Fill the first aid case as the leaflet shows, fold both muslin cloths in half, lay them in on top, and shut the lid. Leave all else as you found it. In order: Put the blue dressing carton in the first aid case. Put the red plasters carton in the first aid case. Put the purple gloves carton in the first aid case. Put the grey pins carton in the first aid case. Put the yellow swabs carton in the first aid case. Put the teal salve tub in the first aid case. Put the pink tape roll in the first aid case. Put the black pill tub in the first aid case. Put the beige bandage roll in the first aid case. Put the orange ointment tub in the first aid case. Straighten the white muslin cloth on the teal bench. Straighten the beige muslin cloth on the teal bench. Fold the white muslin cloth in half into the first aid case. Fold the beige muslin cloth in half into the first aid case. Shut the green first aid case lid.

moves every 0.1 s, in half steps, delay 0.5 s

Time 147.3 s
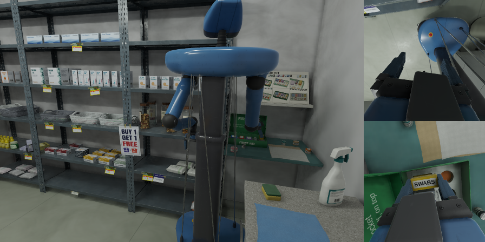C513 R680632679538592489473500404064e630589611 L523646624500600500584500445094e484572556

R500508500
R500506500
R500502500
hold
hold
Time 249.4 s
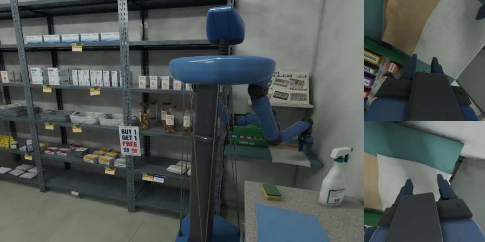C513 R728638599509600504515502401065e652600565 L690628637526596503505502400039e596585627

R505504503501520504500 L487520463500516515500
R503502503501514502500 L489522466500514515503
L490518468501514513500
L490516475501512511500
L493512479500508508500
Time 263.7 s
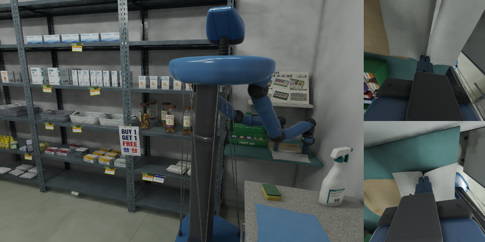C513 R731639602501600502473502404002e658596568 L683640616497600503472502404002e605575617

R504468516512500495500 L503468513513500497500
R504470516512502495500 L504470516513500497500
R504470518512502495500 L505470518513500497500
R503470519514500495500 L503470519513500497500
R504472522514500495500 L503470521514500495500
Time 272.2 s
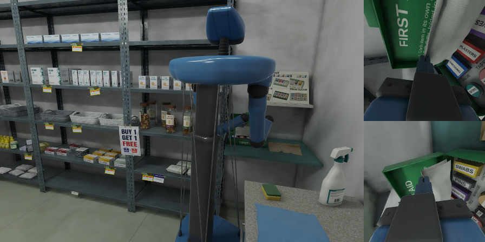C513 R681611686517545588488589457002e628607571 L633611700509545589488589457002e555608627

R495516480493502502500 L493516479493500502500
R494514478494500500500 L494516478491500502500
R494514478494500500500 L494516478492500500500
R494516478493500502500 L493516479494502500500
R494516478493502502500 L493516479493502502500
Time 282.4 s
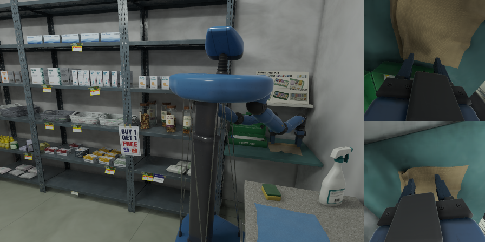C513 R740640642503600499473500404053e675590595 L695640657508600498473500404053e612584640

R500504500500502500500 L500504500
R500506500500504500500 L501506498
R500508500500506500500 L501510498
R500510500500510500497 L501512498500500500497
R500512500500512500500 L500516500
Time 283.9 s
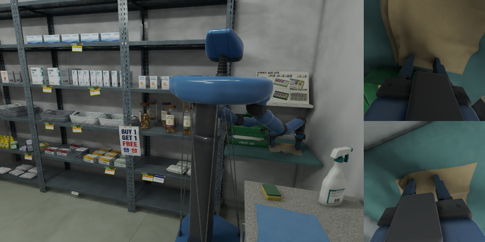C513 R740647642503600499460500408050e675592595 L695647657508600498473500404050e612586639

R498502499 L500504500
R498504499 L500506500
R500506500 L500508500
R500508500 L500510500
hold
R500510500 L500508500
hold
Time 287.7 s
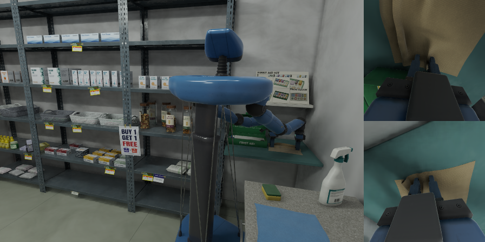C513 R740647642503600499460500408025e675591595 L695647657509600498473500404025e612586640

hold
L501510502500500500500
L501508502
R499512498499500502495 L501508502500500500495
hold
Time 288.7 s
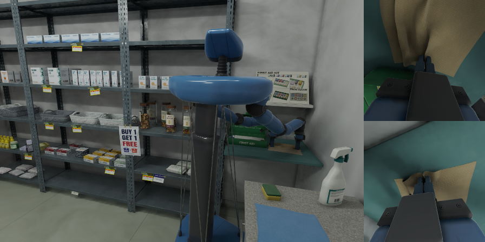C513 R740647643504600500460501408007e675592595 L695647657508600498473500404007e613585640

hold
R501510498
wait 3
R501508496 L501506502
R501496496e501490498 L501494502e498494501
R501478498e501472498 L501476502e498476501
R500458500e500460500 L499458502e498464501
R498448499e500458500 L498448499e498460499
R497452497e500460500 L496452499e500462500
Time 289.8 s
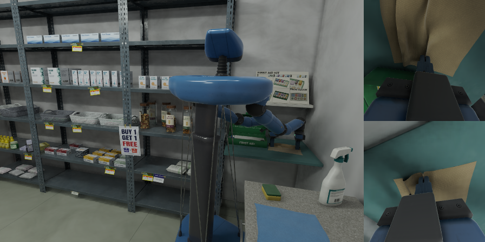C513 R740647643504600499460501409002e675592595 L695647657508600498473500404002e613585640

R498456499e500460500 L498456499e500460500
R500462500e500460500 L500462500e500460500
R502462501e500460500 L502462501e500460500
R500464500e500462500 L500464500e500462500
R498464499e500462500 L498464499e500462500
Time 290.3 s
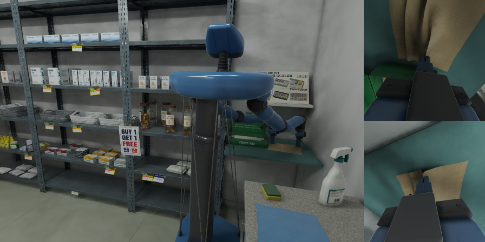C513 R741641642503600498459500409002e675585595 L695641657508600498473500404002e612579640

R498464499e500460500 L499464498e500460500
R498470499e500460500 L501470498e500460500
R500482500e500472500 L500482500e500472500
hold
hold
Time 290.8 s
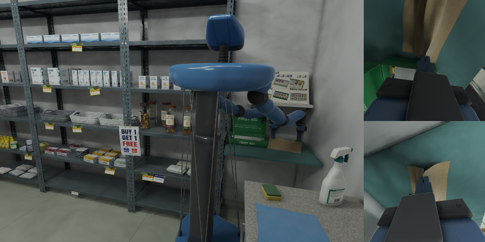C513 R741628642503600498459500409002e675574595 L695628657508600498473500404002e612568640

R500500500
hold
hold
hold
hold
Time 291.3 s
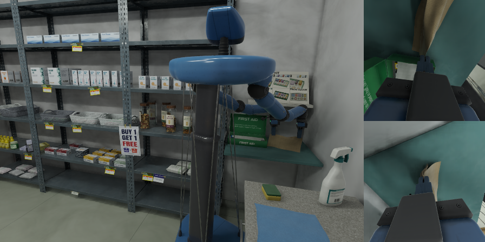C513 R740622642503600498459500409002e675566595 L695622657508600498473500404002e612560640

L500500500
hold
R500494500502498499500 L498494499502500499500
R500488500506496500500 L498488499505500497500
R500482500509496498500 L497484497509500498500
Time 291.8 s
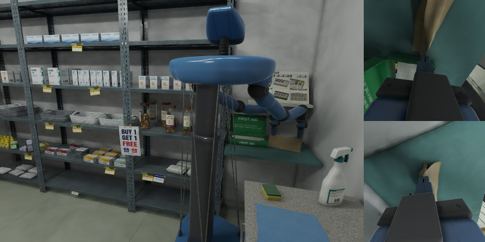C513 R740622642503600498459500409002e675566595 L695622657508600498473500404002e612560640

R500476500511494497500 L496478499513500499500
R498472501514494495500 L496472501515500498500
R499468504518494495500 L496470501518500496500
R497468505521492493500 L493468502521500497500
R497466505521492493500 L493468504524498496500
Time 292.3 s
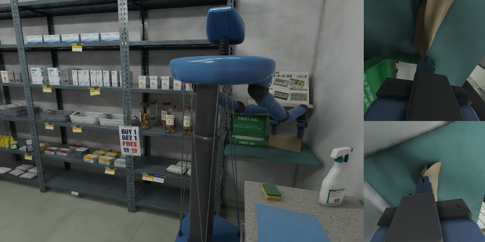C513 R741621642503600501461502408002e674568594 L695621657509600499473502404002e611562639

R494468507522494494500 L492470506524498496500
R493470511522494494500 L490472508524500496500
R493474511522494494500 L491474510522500496500
R494476509520496495500 L492476508519498497500
R494480507518496496500 L492478506517498498500
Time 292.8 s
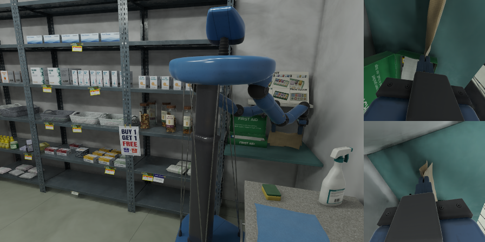C513 R740614643508598516467518407002e672575589 L694614657512598515473517405002e609568634

R497480505516496496500 L495482505515500498500
R497486503511498497500 L497486505513500497500
R497490503509498498500 L497490503511500499500
L498494501
R499498502502500499500
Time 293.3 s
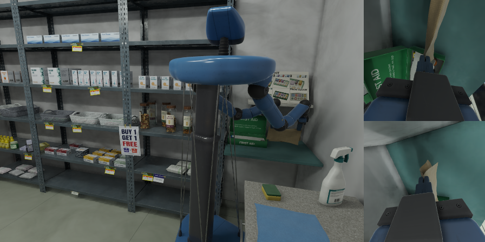C513 R739606646512593536473538411002e669581584 L691606659515593535475538411002e606573629

hold
hold
hold
hold
hold
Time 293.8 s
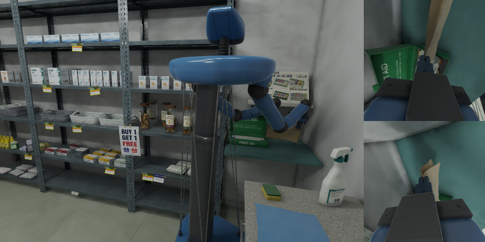C513 R738602647514588545476547415002e668583582 L690603660517588544476547415002e605575627

hold
hold
hold
hold
R495498503502500499500 L493500504502500499500
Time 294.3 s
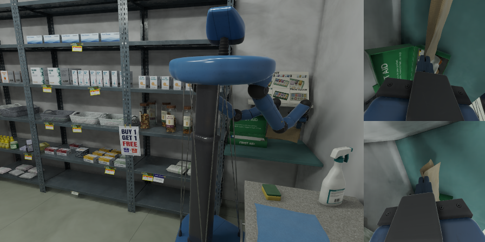C513 R738602647514588545476547415002e668584582 L690603660516588544476547415002e605575627

R488498505504500499500 L488498507506498500500
R478498511507500498500 L480498511509498498500
R474498514511500497500 L474496514511498499500
R468498518513500497500 L466500518515498498500
R465498522516500496500 L465498522517498498500
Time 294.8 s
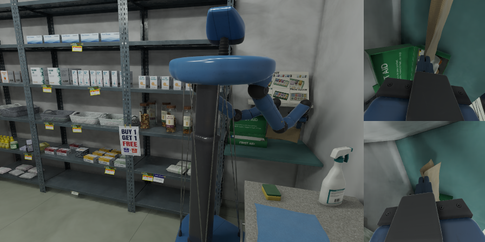C513 R738602647514588545476548415002e668584582 L690602661517588544476547415002e605575627

R461498523518500495500 L460498524517498498500
R458498524520500495500 L458498526519498497500
R455498527519498497500 L456498525519498497500
R455498527518498496500 L454498525519498499500
R455498529518500496500 L453500529519496499500
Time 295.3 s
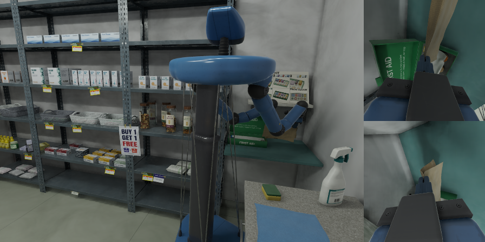C513 R731602651516583553477556420002e663588580 L683602664517583553478556420002e600581627

R455500529516500496500 L455500529517496498500
R455500529516498496500 L457500530517498498500
R454500531516498496500 L454500531515498498500
R454500531516500496500 L454500533515498498500
R454502533513500497500 L454500533515498498500
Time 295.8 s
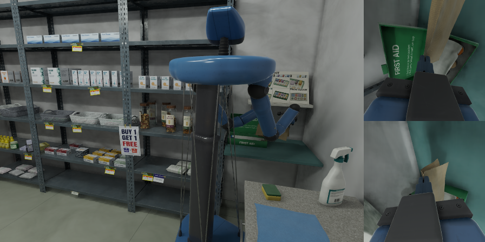C513 R719602658519572567480569431002e652596577 L672602672518572567481569431002e589591626

R454502533513498497500 L454502533513496497500
R454502533513498497500 L452504533513496499500
R455502536513500497500 L454504533513498499500
R455504536513500497500 L456504534513498497500
R456504534511498497500 L455504536513496497500
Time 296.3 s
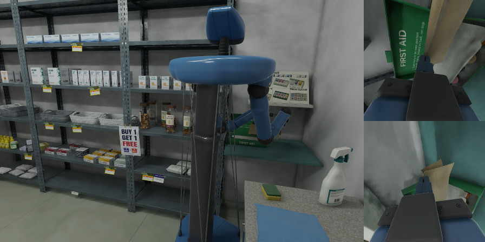C513 R707602666521561576483579441002e642602574 L659602680518561577483579441002e578599626

R456506534511498497500 L455504536513496499500
R458506532511498497500 L458504534513496499500
R463506531511498497500 L463506531511498499500
R470504527509498498500 L468506527509498498500
R475504522506500500500 L473506522508498500500
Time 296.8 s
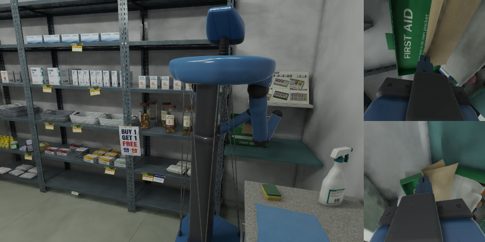C513 R694603676522551583486586451002e634605572 L647603690517551584486586451002e566605626

R479504517506500500500 L481504518506498500500
R486504513 L486502513504498499500
R492502506 L492500506
hold
hold
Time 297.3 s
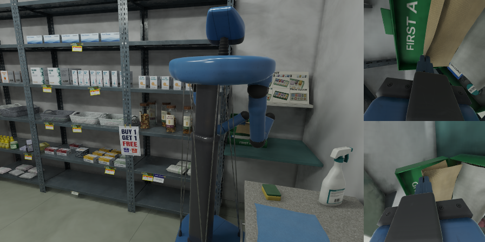C513 R685604684522544587489590458002e629606571 L637605698516543589488590458002e556608626

hold
hold
hold
hold
hold
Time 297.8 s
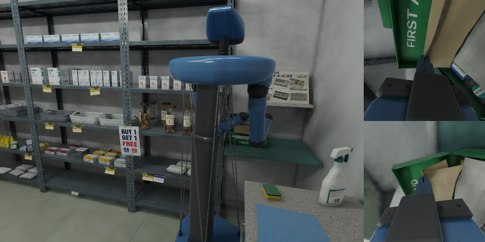C513 R682605687522541588489591460002e628607571 L634605701515540590489591461002e553609626

hold
hold
hold
hold
hold
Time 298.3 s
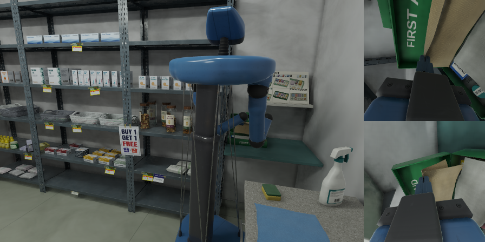C513 R682605687522541588489591460002e628607571 L634605701515540590489591461002e553609626

hold
hold
R500502500 L500502500
R500506500 L498506499498500499500
R498510499498500499500 L498512499498500501500
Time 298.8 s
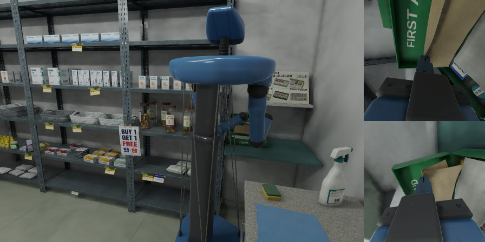C513 R682605687522541588489591460002e628607571 L634605701515540590489591461002e553609626

R499514498 L498514499496500501500
R497516495496500501500 L497516497496500501500
R496518493495500503500 L496518493495500503500
R495518488493500502500 L497518487493500502500
R496518484493500502500 L496518484491500502500
R495516482491500502500 L495516482491500502500
R493516479491500502500 L493516479491500502500
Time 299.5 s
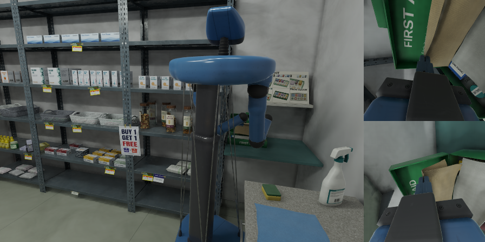C513 R681608687522542588489591459002e627607571 L634608701515542589489591459002e553609626

R493516479491500502500 L493516479491500502500
R495516480493500502500 L493514479493500502500
R495516480493502502500 L494514478493500504500
R494514478491502502500 L494516478493500504500
R494514478491500502500 L493516479491498502500
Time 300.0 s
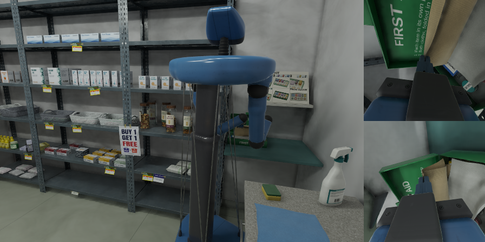C513 R680613683521548585487588453002e626607569 L633613697514549586487587453002e551609626

R493516479492500500500 L493516479491500502500
R495516480494500500500 L495516480491500502500
R495516480493502502500 L495516480493500502500
R495518480491502502500 L495518480493500502500
R495520482491500502500 L495518482491500502500
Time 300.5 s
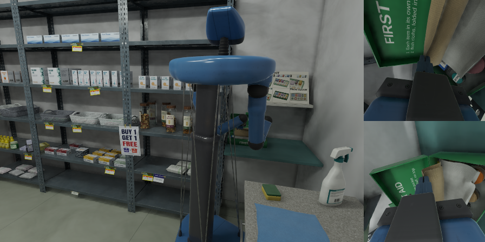C513 R679617678520555581485583447002e624608566 L631617691512555583484583447002e550609625

R494520484491500502500 L494518484491500502500
R494520484491500502500 L494520484491502502500
R496520484493500502500 L495522482491502502500
R496520482493500502500 L496520482492500500500
R495520482491500504500 L496520482491500502500
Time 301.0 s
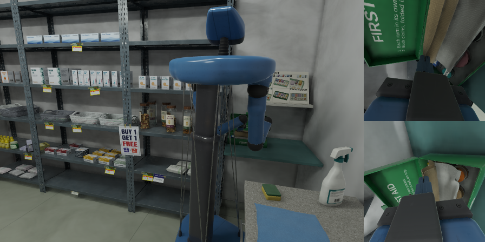C513 R677622672520561577483579441002e623609563 L629622686511561578483579441002e548610624

R496520484491500504500 L494520484491500502500
R496520484491500502500 L496518484491500502500
R496518484493500502500 L495516486493500502500
R495514488493500502500 L495514488493500502500
R497512489494500500500 L497512489
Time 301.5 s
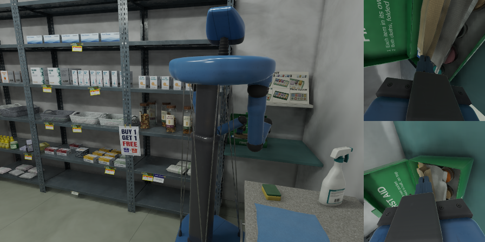C513 R676628667519567572482574436002e621610561 L628628681511567573482574435002e546610623

R498508491496500501500 L498510491496500501500
R500506494 L498508493
hold
hold
hold
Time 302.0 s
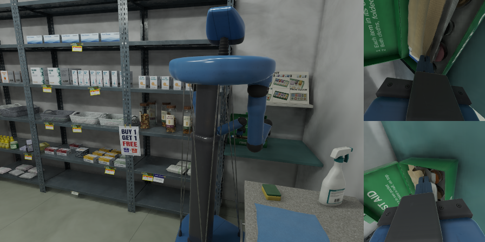C513 R675632664517572567480569431002e621610560 L627632677510572569481569430002e545610623

R499496502500500500510 L501496504500500500510
R500494506500500500518 L502494507500500500518
R502492509 L502492507
R502494507 L500492506
R501494502
L500496500
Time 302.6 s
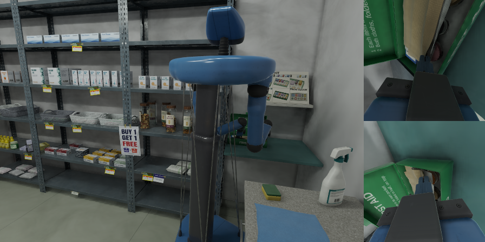C513 R674634662517574565480567429002e620610560 L626634675510574567480567428002e544610623

R499496498 L501496498
R499496498 L501496496
R499494496 L500494494
R498490493 L498490493
R496486491 L498486491
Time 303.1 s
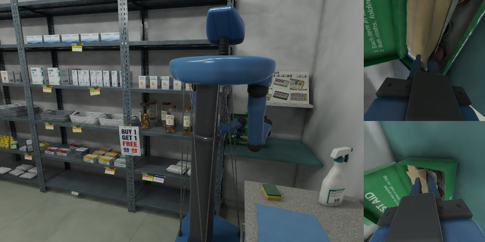C513 R675633664517574565480567429020e621610561 L627633677510574567480567428020e545610623

R497484489 L499484489
R497484487 L497482487
R497482487 L497482487
R497480487 L499480489
R497478489 L499478489
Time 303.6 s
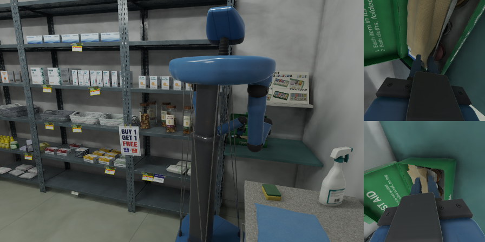C513 R674631662517574565480567429020e621610561 L627631676510574567480567428020e546610623

R497478489 L499476487
R497478489 L497480487
R498486493 L498488493
hold
hold
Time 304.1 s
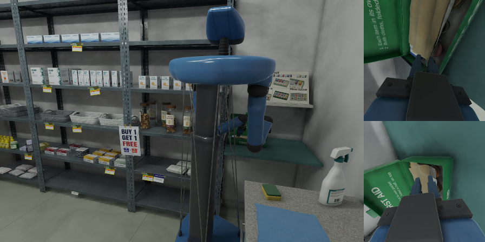C513 R674626659517574565480568429020e620610559 L626626673510574567480567428020e546610622

hold
hold
R499498502499498498500 L501498502499502502500
R501498504497494495500 L501498504500506506500
R502500507496490493500 L500498506502508509500
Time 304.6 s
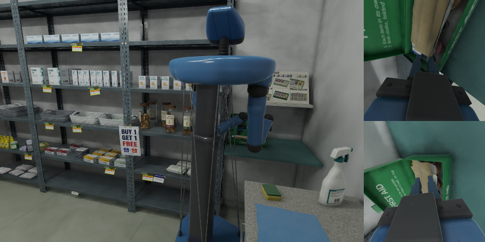C513 R673622657517574565480567429020e620610559 L626622670510574567480567428020e547610622

R504500507496486491497 L502498509501510511497
R506498510495484486500 L503496511503512513500
R507496512496482484500 L503496513502514515500
R507496514494480484500 L502496515504516518500
R507498514494478484496 L504496518503518519496
R507498514494476484500 L504496518503518519500
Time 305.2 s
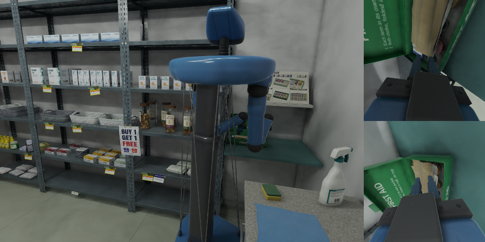C513 R673622658516574565485567427020e621610560 L626622671509574567475566430020e548610622

R507496514493478481500 L504496516503518519500
R507496514493478481500 L502496515503518519500
R507496514495476482497 L502494517504518518497
R507498512494478484500 L502494517504518518500
R507498512494478484500 L504496516503518519500
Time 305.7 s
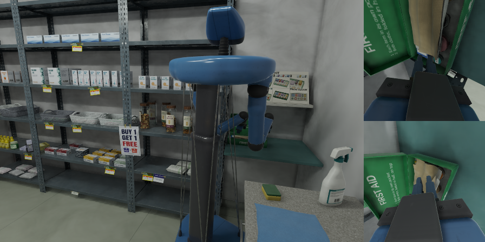C513 R675622661515575564509564423013e624609564 L627621675507574567455563436013e550609623

R507496514493478481500 L504496516503518519500
R507498514493478481500 L504496518505516520500
R507496514495476482500 L502496517505516520500
R507496514495476482497 L502496515504518518497
R506500516494478484500 L504498516504518518500
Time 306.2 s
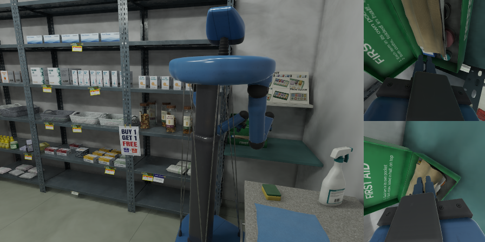C513 R677621665514577563533556424010e627608568 L628620680506573568436555446010e553609625

R505500520494478484500 L504502518503518519500
R503504521493478481500 L502506517503518519500
R502504523493478481500 L502508517503518519500
R502506523495478482500 L502510517503518519500
R502506523495478482495 L502510517504518518495
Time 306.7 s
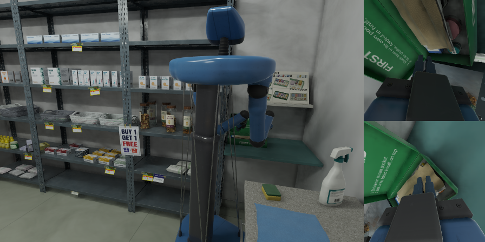C513 R679620669514578561560542432010e629606573 L629619685504571570418542462010e555608626

R501506525493476481500 L502510517504518518500
R501506525492476483500 L501510519503518519500
R502506523494478484500 L503508519503518519500
R502506523495478482500 L502508517503516519500
R503506521494480484500 L502510515504516518500
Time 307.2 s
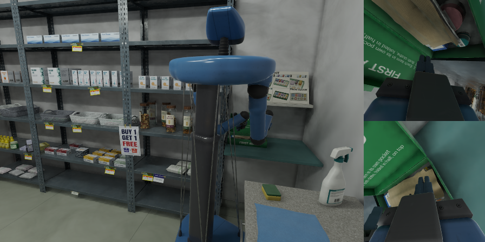C513 R680622675515579559579526445004e631604578 L629621689502570571406526478004e556608627

R501510519495482486500 L503514513503514513500
R501516513496488491500 L501520511502510509500
R500518508498492493500 L502524509500506506500
R500518506 L501526504
R501518502 L499522502
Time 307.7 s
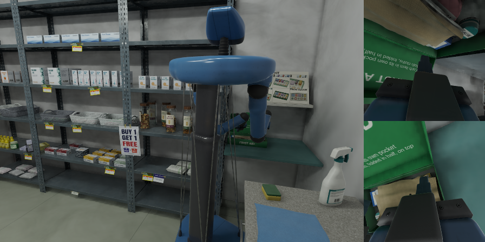C513 R681624682515581557593509463000e633601583 L630624695502568573400508495000e556608628

R500510500 L500514500
hold
hold
hold
L498504499
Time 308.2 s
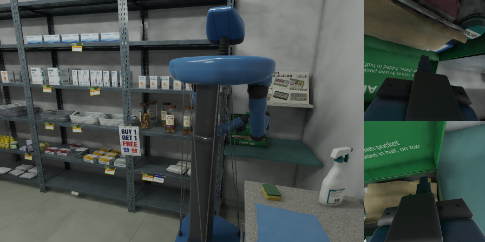C513 R681628686516581556596500473000e633600585 L631629697502567574400500503000e556608628

L498508499502500501500
L498510499
L498510499
L498510499
R500500500 L498508499
L500504500
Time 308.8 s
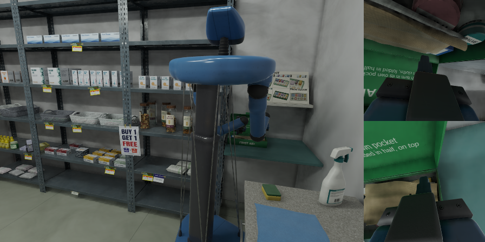C513 R681629686516581556596500473000e633600585 L631631697502567574400500503000e555608628

hold
L500500500
hold
hold
hold
